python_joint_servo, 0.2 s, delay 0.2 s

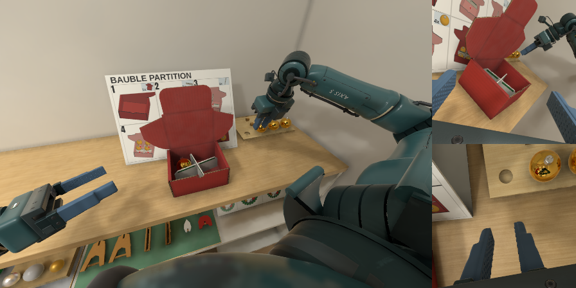R joints 128 93 -109 122 -95 92 42, 382 -423 933, 33 -8 -94, -22 -98 0, 26. L joints 14 27 -9 131 -90 61 -12, 381 47 964, 24 -97 -7, -90 -25 35, 110. Torso joints 270. Base. Camera 101 -47 1208, 65 -43 -63, -55 -84 0
right.servo_j([2.230, 1.619, -1.911, 2.137, -1.661, 1.597, 0.729])
right.gripper.move(0.026)
left.servo_j([0.248, 0.465, -0.165, 2.288, -1.568, 1.063, -0.212])
left.gripper.move(0.110)
torso.move(0.270)
base.move(0.000, 0.000, 0.000)

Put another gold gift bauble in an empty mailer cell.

right.servo_j([2.163, 1.593, -1.897, 1.840, -1.691, 1.494, 0.479])
